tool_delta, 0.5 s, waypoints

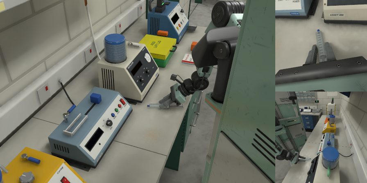R 119 840 1084, -77 64 1, 1 0 100, 24. Camera 862, 0 58 82, 100 0 0

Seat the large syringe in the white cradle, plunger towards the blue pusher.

R500500500501500500488
